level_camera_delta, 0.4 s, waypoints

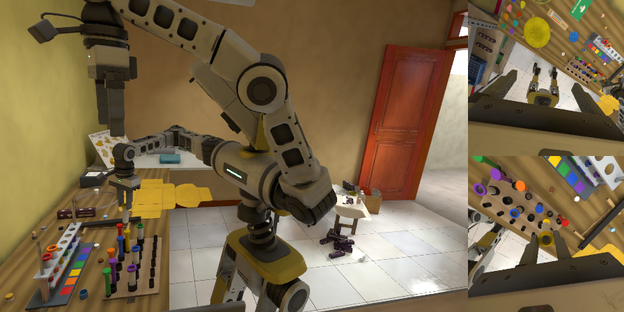R -385 473 906, -4 100 2, -91 -5 42, 30. L -212 81 454, 0 100 0, -56 0 83, 110. Base. Camera 693, 2 27 96, 100 -7 0

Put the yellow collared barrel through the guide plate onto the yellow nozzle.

R372497398506481519490 L500500500 B500500500
